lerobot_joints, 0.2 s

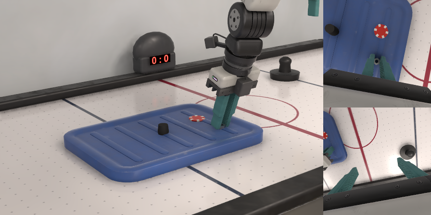R joints -5 34 -5 87 -8 60 5, 653 -165 279, 0 0 -100, 0 -100 0, 110. L joints -11 58 -10 93 -11 10 16, 728 104 36, 34 0 -94, 0 -100 0, 16. Camera -170 882 454, 79 -54 -31, -57 -82 -2
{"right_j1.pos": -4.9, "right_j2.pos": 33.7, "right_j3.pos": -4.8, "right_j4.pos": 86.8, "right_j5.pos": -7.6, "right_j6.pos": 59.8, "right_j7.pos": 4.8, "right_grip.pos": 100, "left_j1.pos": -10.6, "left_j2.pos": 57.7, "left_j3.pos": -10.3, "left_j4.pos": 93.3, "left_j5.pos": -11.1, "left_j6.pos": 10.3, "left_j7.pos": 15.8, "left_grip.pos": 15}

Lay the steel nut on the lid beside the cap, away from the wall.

{"right_j1.pos": -4.9, "right_j2.pos": 33.7, "right_j3.pos": -4.8, "right_j4.pos": 86.8, "right_j5.pos": -7.6, "right_j6.pos": 59.8, "right_j7.pos": 4.8, "right_grip.pos": 100, "left_j1.pos": -10.0, "left_j2.pos": 55.8, "left_j3.pos": -10.0, "left_j4.pos": 94.5, "left_j5.pos": -11.4, "left_j6.pos": 10.8, "left_j7.pos": 15.2, "left_grip.pos": 11}
